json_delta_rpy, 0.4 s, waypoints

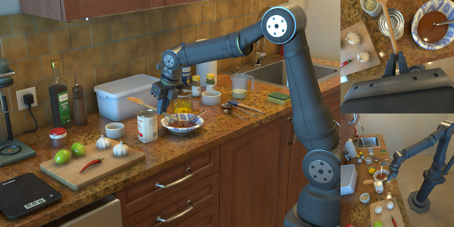R 623 105 148, 36 -1 -93, -5 -100 -1, 11. Camera -546 1115 725, 69 -62 -36, -68 -74 -3

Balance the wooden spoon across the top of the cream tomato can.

{"arm": {"position": {"x": 0.1, "y": -0.2, "z": -12.1}, "rotation": {"roll": 0.0, "pitch": -0.1, "yaw": 0.0}, "grip": 0.00}}
